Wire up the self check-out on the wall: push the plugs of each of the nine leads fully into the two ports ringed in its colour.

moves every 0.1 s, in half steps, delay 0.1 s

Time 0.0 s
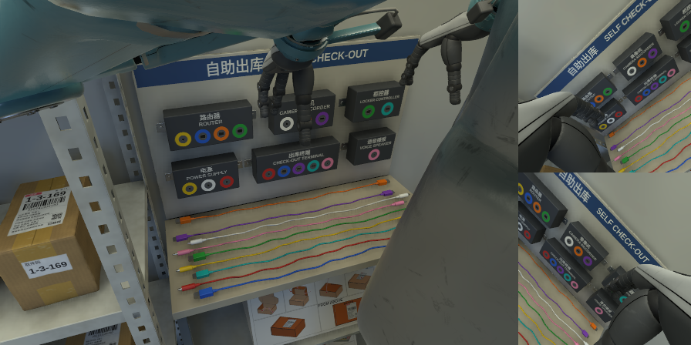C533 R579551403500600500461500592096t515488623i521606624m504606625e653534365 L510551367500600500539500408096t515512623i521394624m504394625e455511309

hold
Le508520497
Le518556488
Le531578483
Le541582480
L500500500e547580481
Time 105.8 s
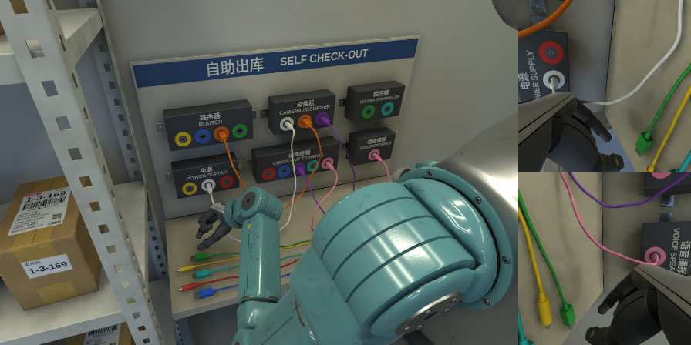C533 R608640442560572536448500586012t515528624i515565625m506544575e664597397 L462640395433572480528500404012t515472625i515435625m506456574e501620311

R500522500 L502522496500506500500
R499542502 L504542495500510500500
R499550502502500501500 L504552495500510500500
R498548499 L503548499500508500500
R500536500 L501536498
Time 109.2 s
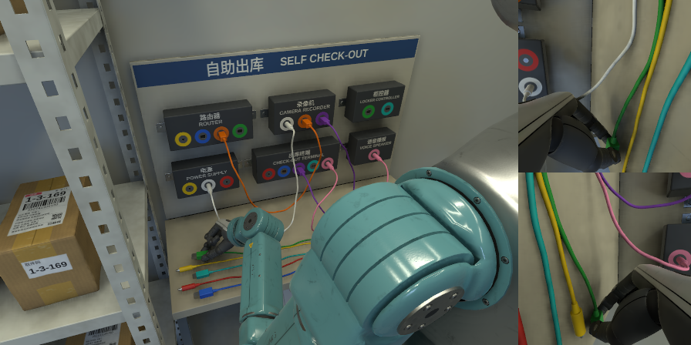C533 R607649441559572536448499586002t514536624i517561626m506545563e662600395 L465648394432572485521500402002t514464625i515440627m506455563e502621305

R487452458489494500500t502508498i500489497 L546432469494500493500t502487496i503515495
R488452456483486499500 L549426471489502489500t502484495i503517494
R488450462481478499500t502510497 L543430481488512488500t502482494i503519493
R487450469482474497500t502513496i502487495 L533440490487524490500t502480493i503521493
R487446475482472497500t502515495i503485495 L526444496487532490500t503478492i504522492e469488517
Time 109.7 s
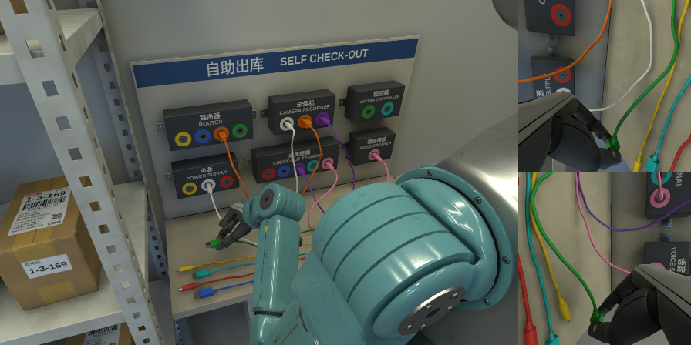C533 R603637430555576535438509578003t515534624i515560626m506546562e664597397 L477631387437576485514492401003t514465625i515440626m506455563e503621307

R484444480483472495500t501510497i501490497 L525446497486534492500t503476491i505524490
R483442484484472496500t501511497i501490497e500468526 L523446501488534493500
R481442488486472496500t501510497i501490497 L523446503490534493500t502479493i504521492
R482442490491472496500 L524446504491534496500t502481494i504519493
R482442490493472497500 L524448504493534497500t502483495i503517494
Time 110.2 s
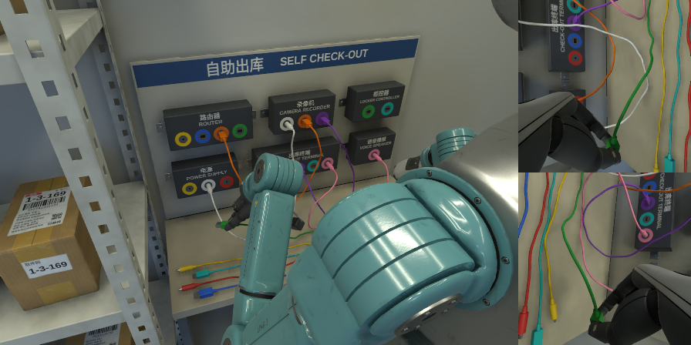C533 R598621425549579538421521557003t515535624i515561626m506546562e665589403 L484617387438579496483482403003t514465625i516440627m506455563e495617314

R482442490494470498500 L524450504494534498500t501487496i501514496
R482442490494470498500 L522450505496534498500t502487496
R483444493498470499500 L521450507498536499500
R482444497500470500500 L520452509500536500500e473474528
R480444500503470503500 L520452515503534499500e463468521
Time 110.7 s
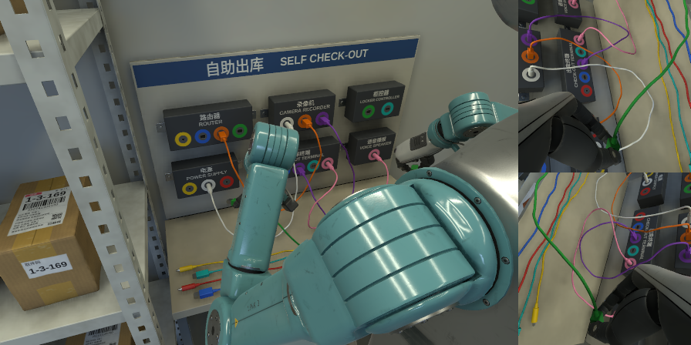C533 R593606424538579547409524533003t515535624i515561626m506546562e664582408 L490603389441579513452479415003t514465625i515440627m506455563e490612323

R479446504505470504500 L516454518505534498500e458464517
R481450509506468507500 L514458523507536499500e457466510
R480454516506468507500 L510462528510536498500t501486496i502515495e456466506
R480460526507468509500 L506466533512536497500i503515495e454464496
R480466533508468512500 L502470538512536497500e455464490
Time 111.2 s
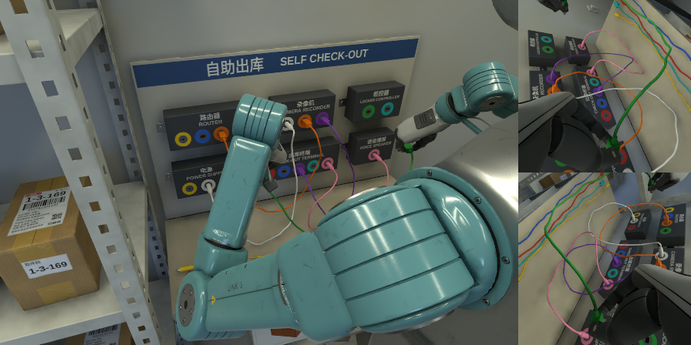C533 R587593426519578560402519506003t515535624i515561626m506546562e667575409 L494592396449578536427484433003t514465625i515440627m506455563e479602325

R482474538508468516500i502489496 L498476540513536495500t502484495i503517494e471474492
R483480541508468516500i502490497 L495482543514536493500t502486496i502515495
R487488540507466518500i502489497 L490488544516536492500i501514496
R487492540506468518500i501490497 L488494543516536492500
R488494543505478515500t501511497i501488496 L488496543512528492500i502514495
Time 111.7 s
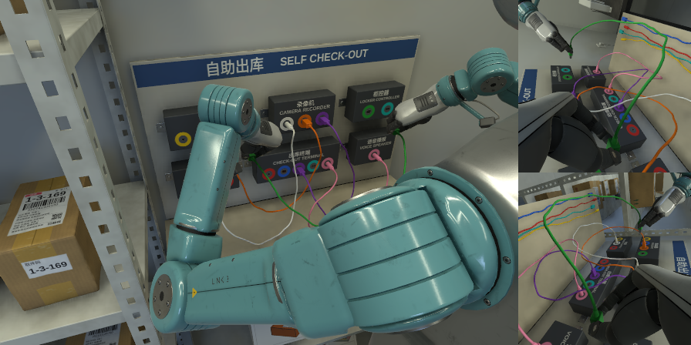C533 R582587437489574566403505477003t515535624i516561626m506546562e677573405 L494587408470574560409495459003t514466625i515440627m506455563e474598325

R488496545504490510500t501509498i501490497 L487496547507518494500t501487496
R487498540502496505500 L485498546503510497500
R489500532t501510497 L488498538
R492500518 L494500524
L499500508
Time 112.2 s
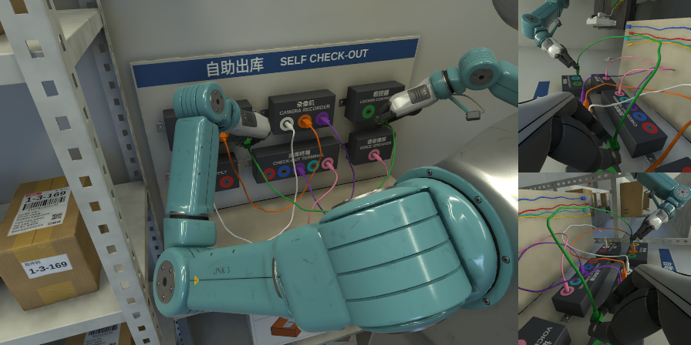C533 R578586447479572566405500470003t515535625i515561626m506546562e674574406 L491586419480572566404501471004t514466625i516440626m506455563e475595331

hold
hold
hold
hold
hold
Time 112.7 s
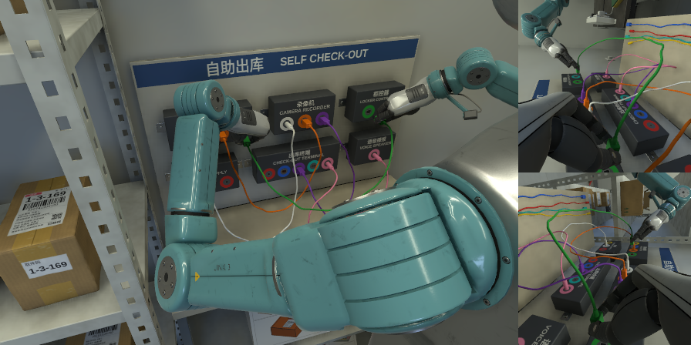C533 R578586447479572566405500470003t515535624i515561626m506546562e674574406 L491586420480572566404500471004t514466625i516440626m506455563e475595331

R497498518500496500500 L493500517498502499500
R494498534502494501500 L486498533496504498500
R492498536 L487498536
R494500526500498500500 L493500527
R496498516 L496500516500500500500
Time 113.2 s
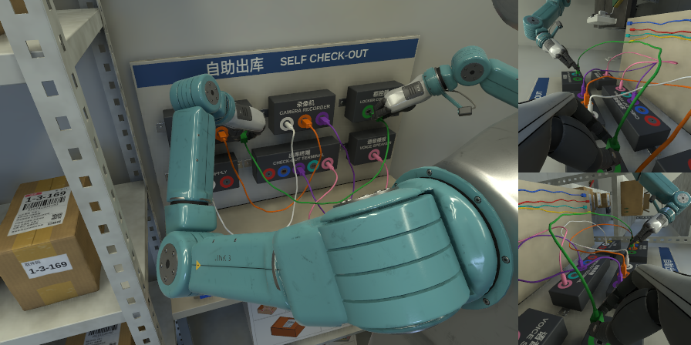C533 R577586453477571566405500467003t515535624i515561626m506546562e672574407 L489586426482573565404501473004t514466625i516440626m506455563e476592336

R496500509 L496500509
R498500506 L498500506
R498500504 L500500504
R498500504 L500500504
R498500506 L500500506
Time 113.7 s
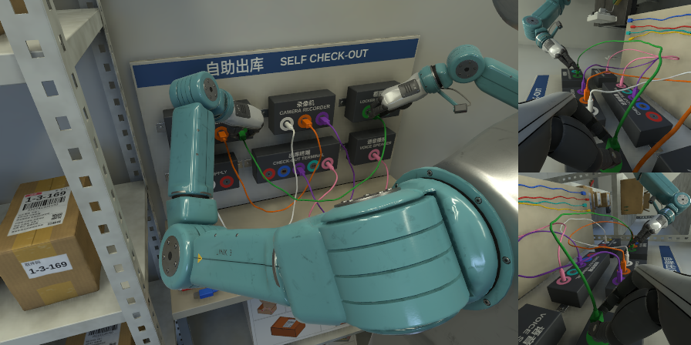C533 R576586455477572566406500467003t515535624i515561626m506546562e670574408 L488586428482573565404501472004t514466625i516441626m506455563e476591337

R500500506t500511496i502488496
R500502506t500513495i503486495 L500502504t501484495i503515495
Rt500515495i503484494 Lt501482494i503517494
Rt500517494i503483493 Lt501480493i503519493
Rt500519493i502481493 Lt501478492i503521492
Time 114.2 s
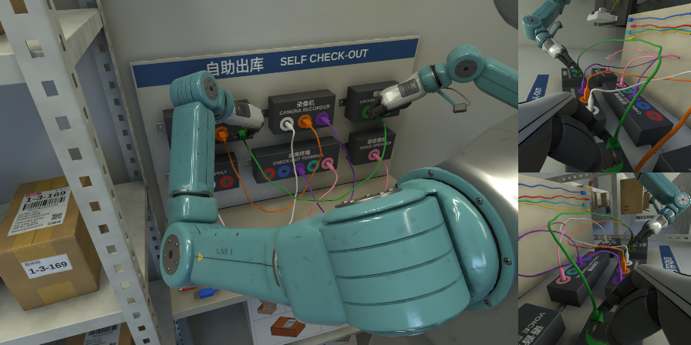C533 R576586455477572566406500467003t516535624i516560626m506546562e670574408 L488586428482573565404501472003t515466625i516441626m506455563e476591337

Rt501520493 Lt501476491i503523491
Ri503481493 Li503524490
hold
hold
L501502503
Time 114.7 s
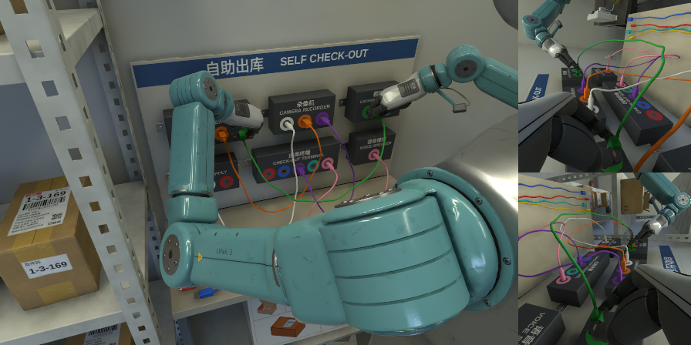C533 R576586455477572566406500467002t516535624i517560626m506546562e670574408 L488586428481573565404501472003t516465625i519441627m506455563e476591337

hold
hold
hold
R500502506
R498502510
hold
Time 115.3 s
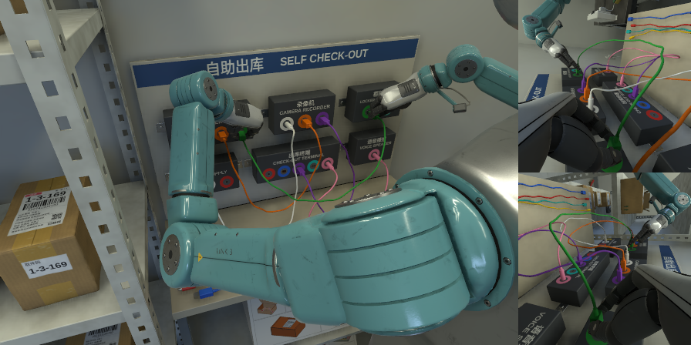C533 R576586455477572566406500467002t516535624i517560626m506546562e670574408 L488586428481573565404501472003t516465625i519441627m506455563e476591337

hold
Lt502476491
hold
Rt500523491i503476490m500499501 Lt503472489i501527488
Rt502532485i505467483 L502502505499502502500t505463482i504536480
R499502508502500496500t502534484i506466482 L502502505498502506500t505461481i505538479
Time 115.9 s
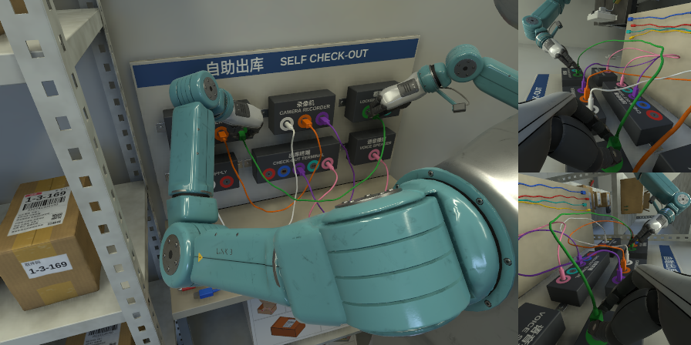C533 R576586455477572566406500467002t516536624i516560626m506545563e670574408 L488586428481573565404500473002t516465625i517441626m506455563e476591337

R498502510504500491500 L501502507496500509500t505461480
R497502512505500489500t502534483i507465481 L499502508495500511500
R496502514504502491500 L497500512498500510500
R496502514 L497502512
R497502516499500502500 L495502513501500498500
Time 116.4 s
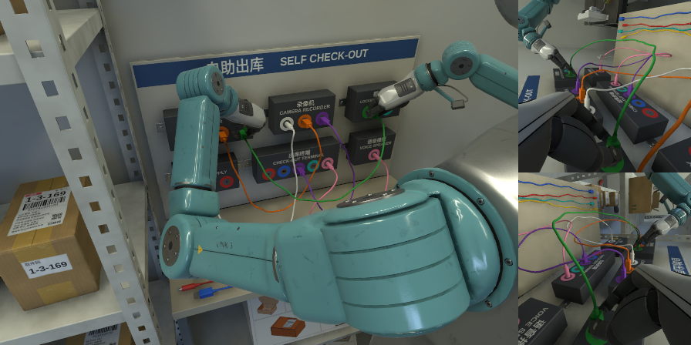C533 R575585456482571567406507467001t516536624i516560626m506545563e667573410 L488586429476573564404492473002t517464625i515441626m506455563e476589339

R500502520496500509500 L492502514502500490500t503462481
R502504520497502512500 L489502515504498486500
R503504523497502512500 L487504516505498487500
R499504523 L488506519
R495504526502502501500 L491506522500500500500
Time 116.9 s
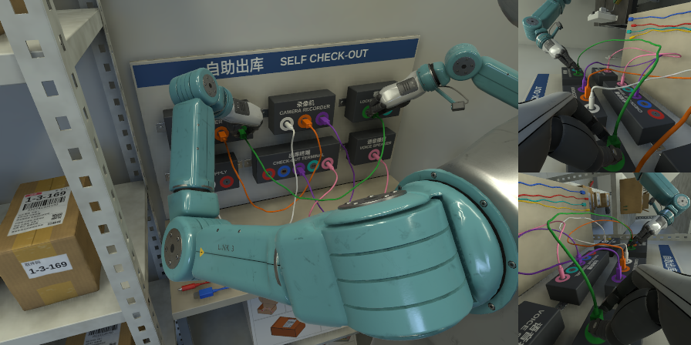C533 R575585457475572565406498466001t517537624i516560626m506545563e669574408 L488585430483574565404502473002t518464625i516440626m506455563e477589339

R495506528503502497500 L490504524500498504500
R496506531504502495500t503533483 L486506527500498504500
R499506534 L486506529
R499506534 L483508530501498503500
R499506534 L487508525
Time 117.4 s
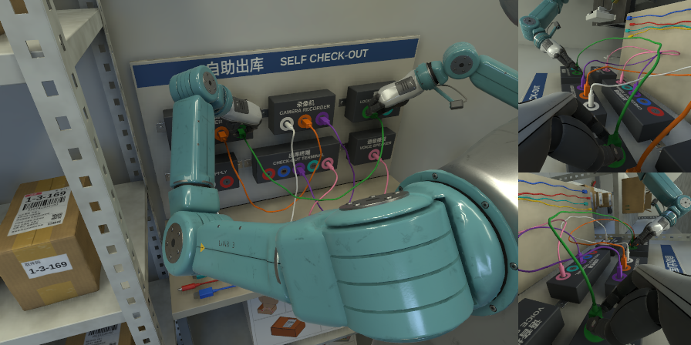C533 R575585458477572566406501466000t521538623i516561626m506545563e667574409 L487585431481574565404499474002t520464625i516440627m506455563e477588341

L486508527
hold
hold
hold
hold
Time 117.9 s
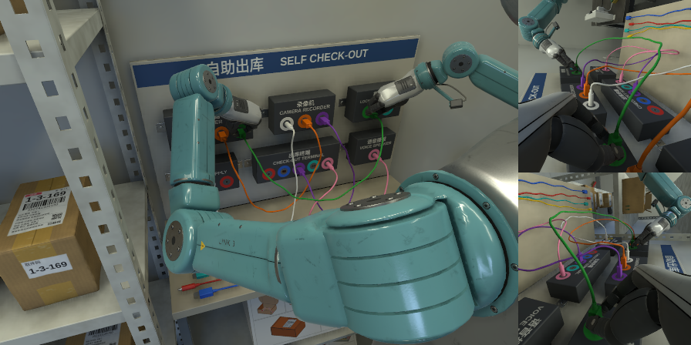C533 R575585458477572566406501466000t522538623i516561626m506545563e667574410 L487585432481574565404498474001t521464625i516440627m506455563e477587341

hold
R500506526497504503500 L490506519500498496500
R501504522493504506500 L489506515498498490500
R501504522492504508500 L489504517497496488500
R501504522492504508500 L489504517496498490500
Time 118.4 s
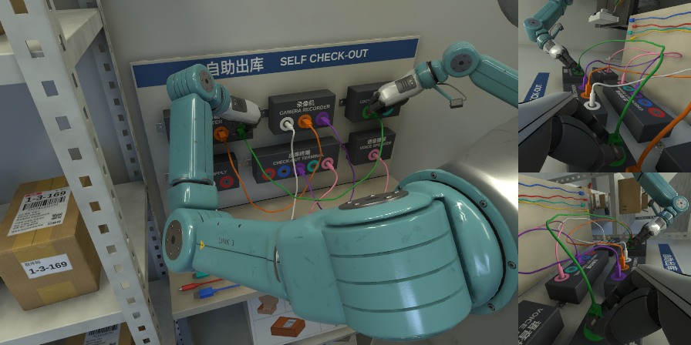C533 R575585458475574563406497466000t522538623i516561626m506545563e668574409 L487585432485576563404503474001t520464625i516440627m506455563e477587342

R501504522501498503500 L489504517501504498500
R502506520512492498500 L489506515508508508500
R500510520518496493500 L492508514511504515500
R497512518522504490500 L495510513513496521500
R494510519516514487500 L497510516507486520500
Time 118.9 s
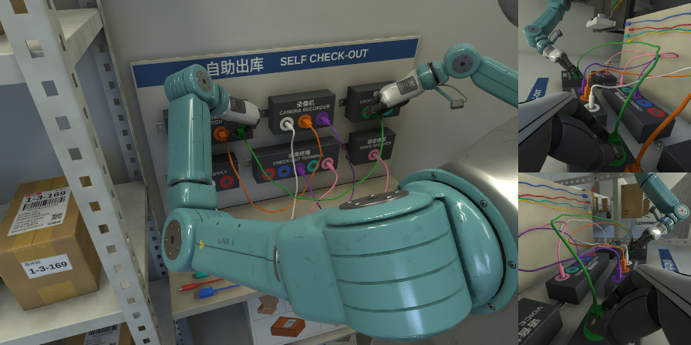C533 R575585458475569568407504463000t522539623i515562626m506545563e668574409 L487585432482572567403497477001t521463625i515440627m506455563e476588340

R491508520505520489500 L499508519496480514500
R494504524494514493500 L495506522491486501500
R497502527487506501500 L491504522490496492500
R500504530491498507500 L487506521497504488500
R503506534497494512500 L485508520505506489500
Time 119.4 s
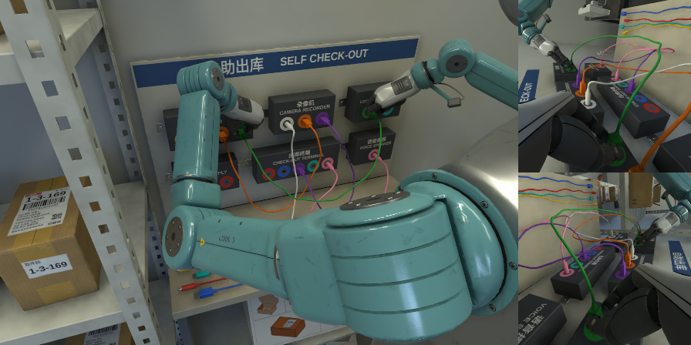C533 R575585458482573566405505468000t522538623i516561626m506545563e665573411 L487585432478575562404495472002t521464625i516440627m506455563e477586342

R502508538502496510500 L486508522508504492500
R499508539 L485508524
hold
hold
hold
hold
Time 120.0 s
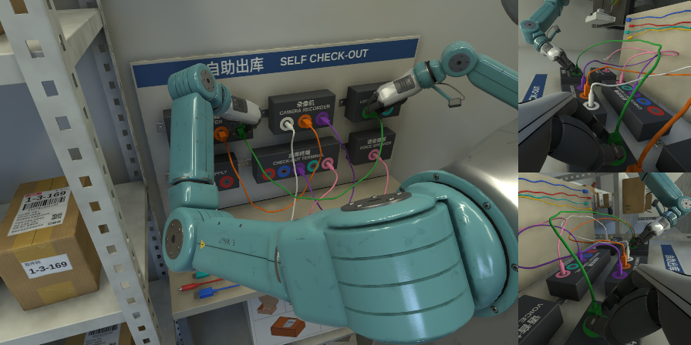C533 R575585460477572566406502465000t523538623i516562626m506545563e666574410 L487585432482574565403499475001t521463625i516440627m506455563e477587342

hold
R499504517t498516494i503480493 L493506512t499480492i504521492e506508500
R500502504t499500500i500499500 L498502504t499500500i500501500
R499500502t500499500i500501500 L499502502t500501500i499499500
Rt500499500i500501500 Lt499501500
Rt500499499i500501499 Lt500501499i499499499
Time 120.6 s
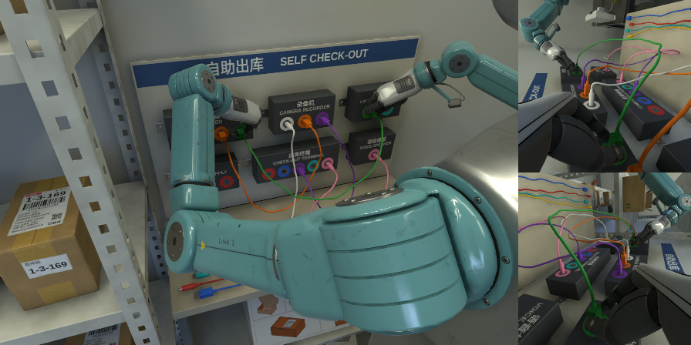C533 R575585460477571566406502466003t523536624i516564626m506545563e667574410 L487585432482574565403499474005t521466625i516437627m506455563e477588341

Rt500498500i500502500 Lt500502499i500498499
Rt496493500i499504499m500500503 Lt497508499i499494498m500502503
R502500496t494493501i499503499m500500505 L502498496t495507500m500501503
R509488484t494494501i500500499m500497506 L505488483t495505500i499498499m500501508
R517478470m500499506 L510478467500498500500t497501500i500501500m500499505
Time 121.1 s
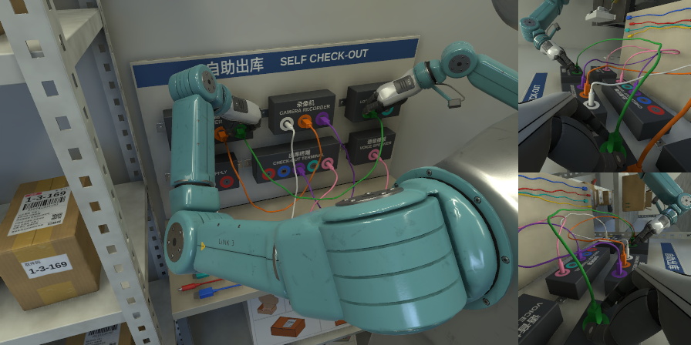C533 R575584459477571567406502467011t518529624i515568625m506544568e668574409 L487584431482574565404499474014t517473624i515432625m507456567e477589340

R527476457502506501500t498499500i500498500m500500505 L515474450500492500500t498500500m500500503
R535486452503514499500m500501504 L519476439500484500500m500500502
R541498454506526496500t499500500 L524484432500476500500m500500502
R542510461507534494500m500500502 L525492430500468500500
R541520465507538494500 L524498428501464498500m500500502
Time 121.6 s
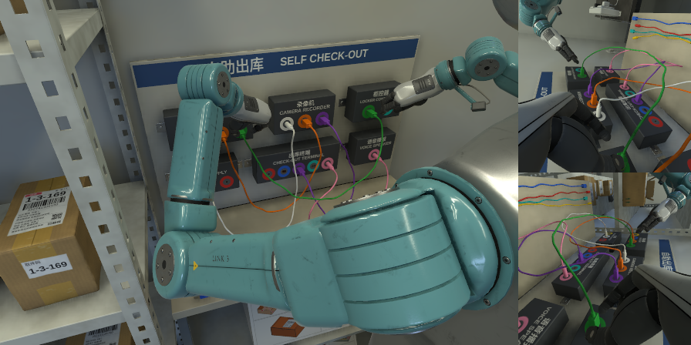C533 R585581448491569572402504483012t516528624i515566625m506543573e677572405 L492579415470573561410499457013t516473624i515433625m507456571e474593331

R539528469506540496500 L521506429501464498500m500500502e502530464
R536534472506540496500 L514518430501464498500e507532462
R534542475506538496500 L506528435501462498500m500500502
R532546476506538496500 L492540442500462500500
R531548478504538495500 L480550450500464500500
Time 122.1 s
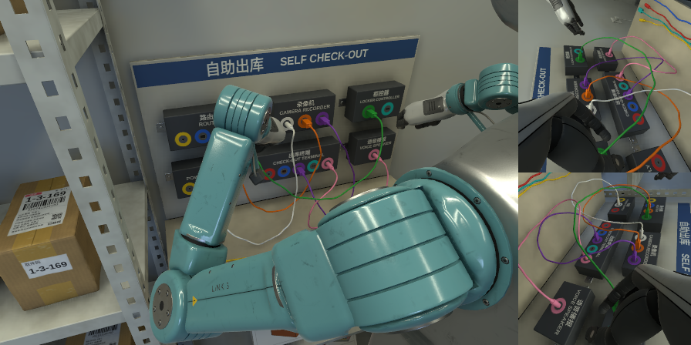C533 R596591440519564574402508519011t516528624i515566625m506543574e679577402 L494584397452573549429501429013t515473624i515434625m507456574e475602319

R527550481504538495500e477534497 L469558461502464501500
R525554482503538497500e476536496 L463560469501462503500
R525556482503538499500 L460562477501462503500
R524558484501538498500 L459562483501462503500
R521558485503538499500 L458564487502462505500t500499500
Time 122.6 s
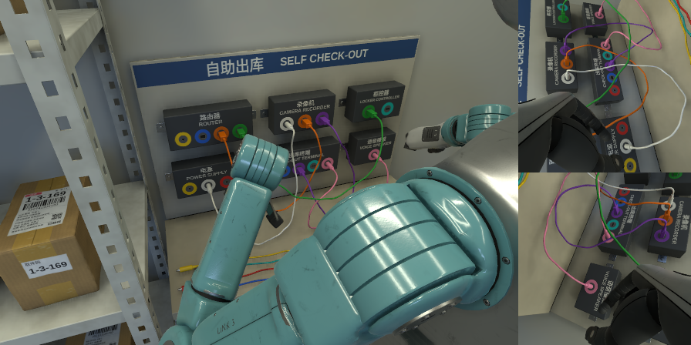C533 R604605435545562564414509551011t516528624i515566625m506543574e673587400 L483600388437572531457501410013t515473624i515434625m507456574e480610303

R520558484502538501500 L458564487501462507500
R521560485501538503500 L457566488500462506500
R520560484503538503500 L461566490500462504500
R517560485503536503500 L463570491500460506500
R516560487502536505500 L467570490500460506500
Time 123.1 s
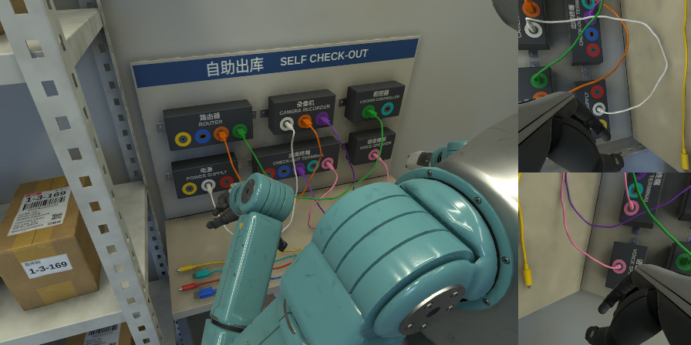C533 R610621430563562547437506577011t516528624i515566625m506543574e666599395 L472618384427568506491500400012t516472624i515434625m507456574e489616296

R513558490502536505500e475546466 L473570493500462506500
R510554491504536506500e467562445 L476566494500462506500
R507548494505536504500e461566434 L480562496498462506500
R506544496503532503500e460556435 L487556499498464504500
R503544497502520501500e472540447 L494548500501478503500
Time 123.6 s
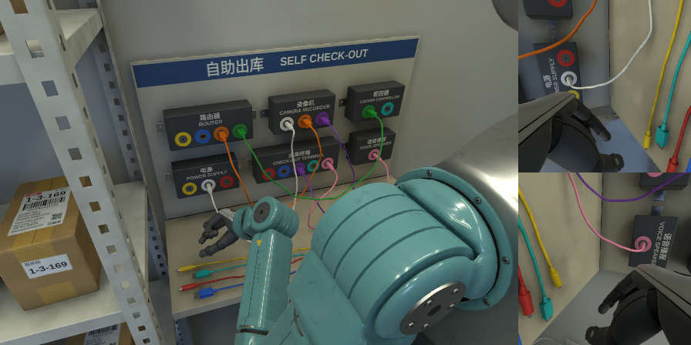C533 R613634428572564526465501594011t516528624i515566625m506543574e657613381 L466635382427565480526499403012t516472624i515434625m507456574e500621299

R503542497e489526459 L496542498
R501524498e499512476 L498526499
R501508498
L500502500
hold
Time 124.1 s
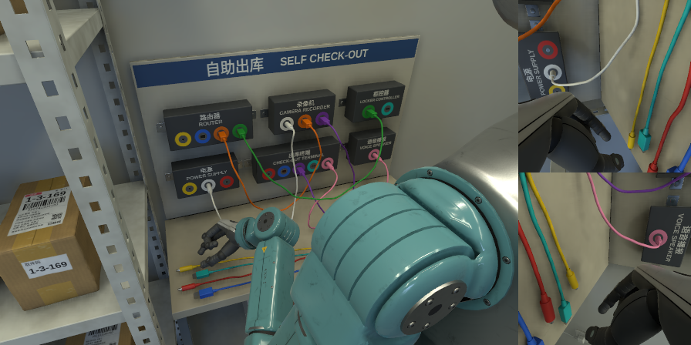C533 R613640427573564524468501595011t516528624i515566625m506543574e656616375 L466640382427564478529500404012t516472624i515434625m507456574e502622298

hold
L500498500
hold
L500498500
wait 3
R499522502e497510481 L500522500
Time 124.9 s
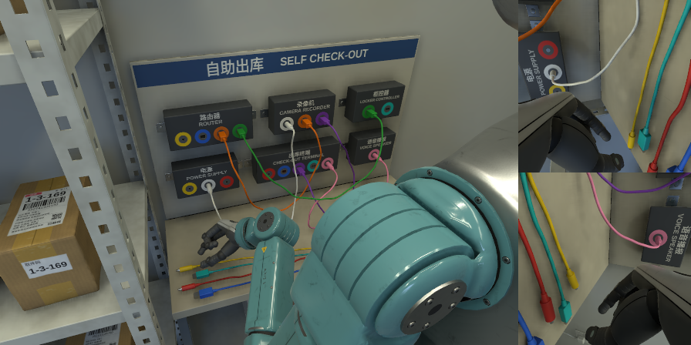C533 R613640427573564524468500595011t516528624i515566625m506543574e656616375 L466640381427564478529500404012t516472624i515434625m507456574e502622298

R497546501501500503500e494516467 L500544500499500502500
R498554499e497514471 L500552500
R500546500 L500546500
R499536502 L500536500
R500526500500498500500 L500524500
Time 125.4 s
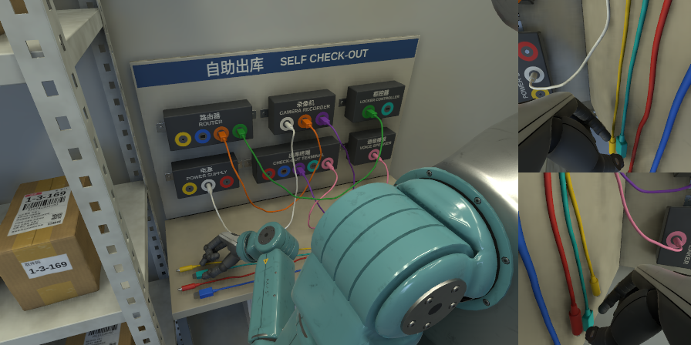C533 R613651427572564525468500595011t516528624i515566625m506543574e655619370 L465651381426564478529500404012t516472624i515434625m507456574e504622297

R500512500 L500512500
hold
hold
Rt501500500 Lt500499500i500501500
Rt501504500i500496500 Lt500495500i500504500
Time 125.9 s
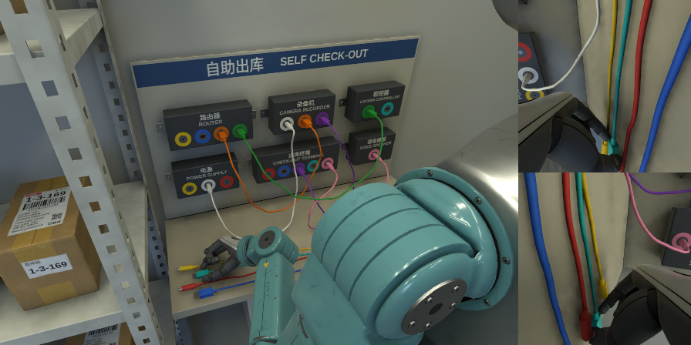C533 R613653427572565525467499594011t514528624i515566625m506543574e655619369 L466653381426564478529500404012t515472624i515434625m507456574e504622297

hold
Ri501496500 Lt500495500i500505500
Rt501504500i501495500 Lt501495500i501505500
Ri501494500 Lt501495500i501505500
Rt501504500i501494500 Lt501498499i501503499
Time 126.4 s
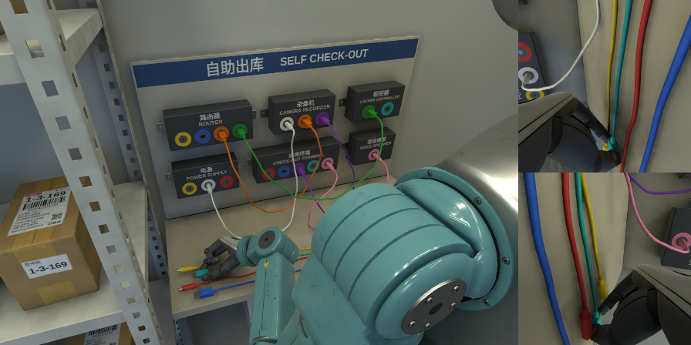C533 R613653428572565526467499594005t515533624i515563626m506543574e655619369 L466653381426564478529500404004t515466625i515438626m507456574e504622297

Rt501501500 Lt501491497i501510497m500500498
Rt501504499i501492498 Lt502485495i503516495m500500497
Rt501511496i502486495m500500497 Lt502484494i503517494m500500497
Rt502516494i503481492 Lt502484494i503517494m500500497
R501504498i503482493m500500497 Lt502483494i503518493m500500497
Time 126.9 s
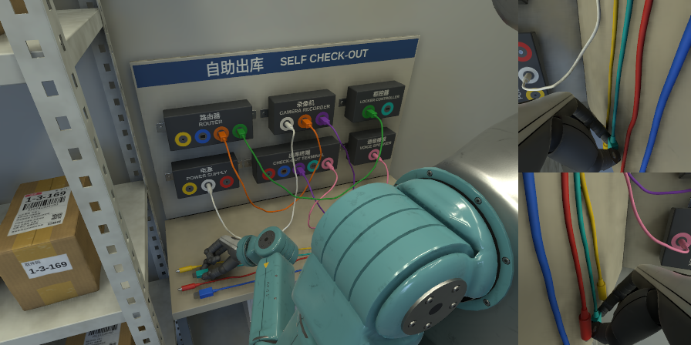C533 R613653428572565526467499594002t515535624i515560626m506543572e655619369 L465653381426564478529500404002t515464624i516439626m507456571e504622297

Rt502516495m500500497 Lm500500497
Rm500500497 Lm500500497
Rm500500497
Lm500500497
Rm500500497
Lm500500497
hold
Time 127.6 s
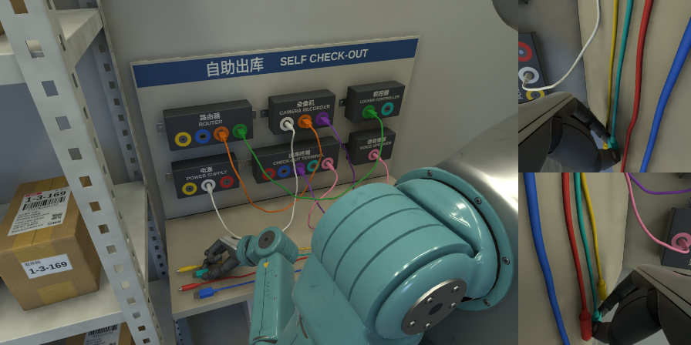C533 R613653428572564526467499594002t515535624i515560625m507544566e655619369 L465652381426564478529500404002t515464624i516439625m507456565e504622297

Rt502517494i503481493m500500497 Lt502482494i502519493m500499498
R495492496t503519493i504479492 L508490501498502499500t503480493i503521492
R490478493498498499500m500501498 L514474504498506499500t502481493i503519493
R485468494500488500500t502518493i503481492m500501499 L519460506500516500500t501487496i502514496m500500499
R485468494500476500500t502512496i501487495m500501499 L522456505500528500500t501491497i501510497
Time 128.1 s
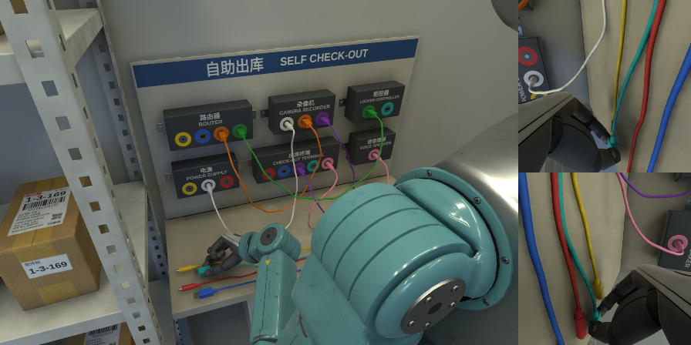C533 R611649427571565528464500593002t515535624i517560626m507544563e655619370 L468648382425564482524500403003t515464624i515439626m507455563e503622296

R485466494494468504500t501509498i500490497 L528452505497534497500
R483464495487466510500 L534446508492534494500
R482460497484466513500t501510497 L543450512488532493500
R484456497483468510500t501513496i502487496 L551456517488532493500
R487452499482468507500t502515495i503485495 L555464519487534495500
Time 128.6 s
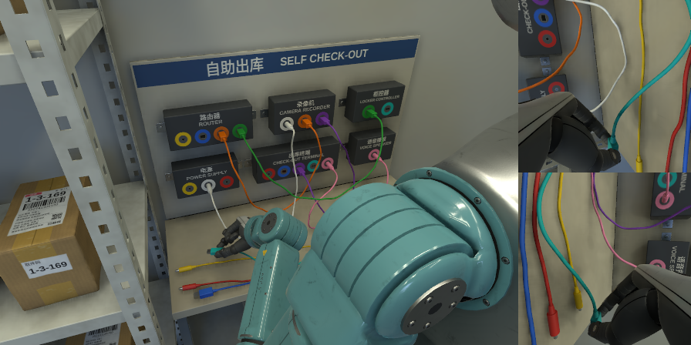C533 R606639426556573540438505578003t515535624i515560626m507545563e664615373 L478635386426567500493492401003t515465624i515439626m507455562e496619295

R489452500482468507500t502516494i503482494 L558470518486534496500
R492450499484468508500t502518493i503481493e530468532 L559472519488532497500
R493450501484468506500t502520492i503479491 L561474519490532498500
R496450500486468503500t502518493i503481492 L561476519490534498500
R496450500488468502500t502516495i503483494 L562480517490534498500
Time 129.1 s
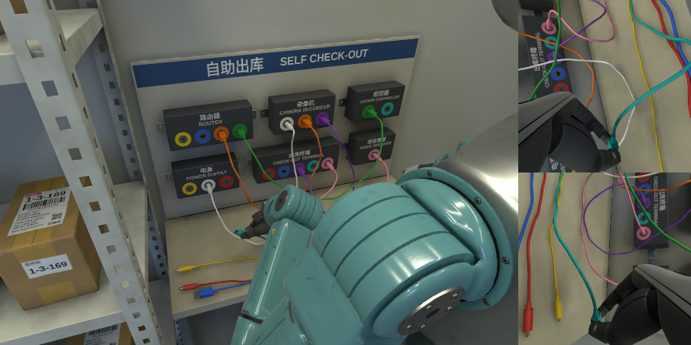C533 R603626426539581543417511555002t515535624i515560625m507545563e671607381 L494628391429569515463482409003t515465624i515439626m507455562e494618303

R496450500491468501500t502512496i502488496 L562480517494534500500
R498450499493468501500t501509497i501491497 L562482517496534498500
R499450497496468500500 L562482517496536498500
R499450497497468501500 L563484516498536499500
R498450499500468500500 L561486515500536500500
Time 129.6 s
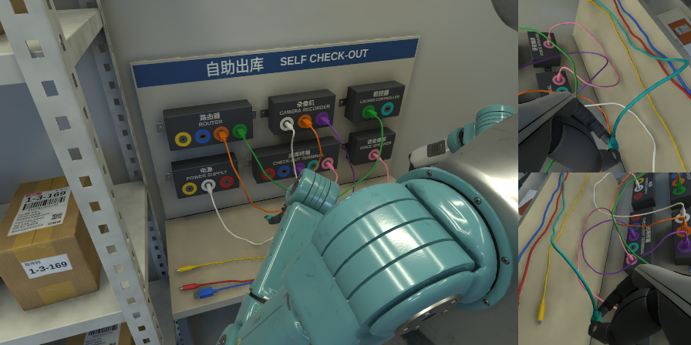C533 R602613426525584548405513528003t515534624i515560626m507545563e677598388 L511623396437570534436479426003t515465624i515439626m507455562e494617311

R498450499502468501500 L560488517503534499500
R497452501504468502500 L560490517503536497500
R498454504507468503500 L560490517504536495500
R498454510509468504500 L561492515506536496500
R496456514511468505500 L563494516509536495500
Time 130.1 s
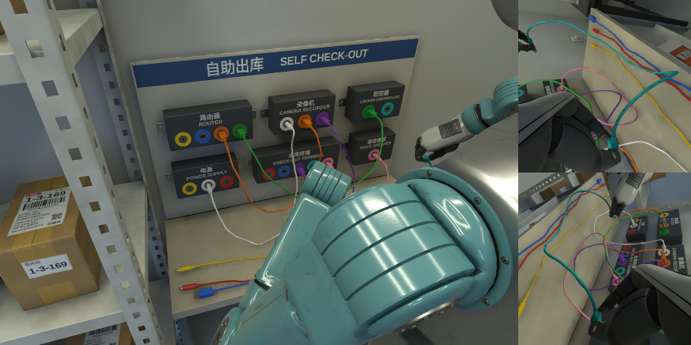C533 R601600427508581558401511499003t515534624i515560626m507545563e683588391 L528620401453570554415482450003t515465624i515439626m507455562e494616315

R494460519512468507500 L564498518509534493500
R494464524514468508500 L564502523508530490500
R494468530515470511500 L555504545508520490500
R492470536515474511500 L539506573510510491500
R486474548516482513500 L517506588511504489500t502489497i502511497
